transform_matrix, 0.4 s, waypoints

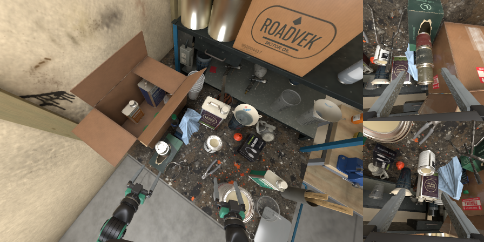R 228 -199 323, 76 0 -65, 0 100 0, 80. L 215 156 296, 75 -15 -64, 18 98 -1, 80. Base. Head 10 69. Camera 255 10 943, 36 6 -93, 17 -98 0
right matrix: -0.646 0.000 0.764 0.228 -0.001 1.000 -0.001 -0.199 -0.764 -0.001 -0.646 0.323; gripper: 0.080
left matrix: -0.633 0.185 0.752 0.215 0.113 0.983 -0.146 0.156 -0.766 -0.008 -0.643 0.296; gripper: 0.080
base: 0.000 0.000 0.000
head: 0.174 1.200

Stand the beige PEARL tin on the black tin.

right matrix: -0.645 0.001 0.764 0.228 -0.001 1.000 -0.002 -0.200 -0.764 -0.002 -0.645 0.324
left matrix: -0.632 0.193 0.750 0.185 0.119 0.981 -0.152 0.163 -0.765 -0.007 -0.643 0.284
